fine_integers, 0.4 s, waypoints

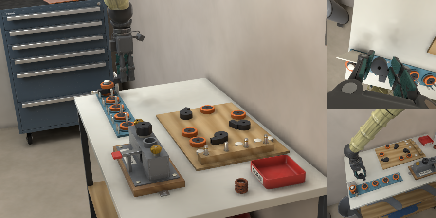R 718 191 108, -1 0 -100, -4 -100 0, 47. Camera 312 -1546 686, 28 88 -38, 95 -32 -6
71838,19083,10799,31381,-615,-103,4673

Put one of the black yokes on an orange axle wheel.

71723,19027,10326,31388,-604,-85,3692
